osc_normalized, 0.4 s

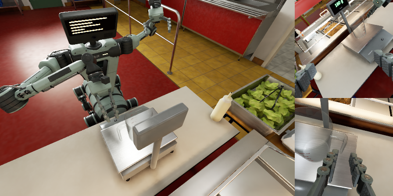R 579 -96 966, 70 0 -72, 0 -100 1, 26. L 303 313 1139, 79 -41 -45, -55 -81 -22, 116. Camera 960 -174 1460, -58 39 -72, 52 85 4

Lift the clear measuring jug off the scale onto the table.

[0.291, -0.004, -0.282, 0.010, -0.002, -0.005, 1.00, 0.000, 0.000, 0.000, 0.000, 0.000, 0.000, -1.00]
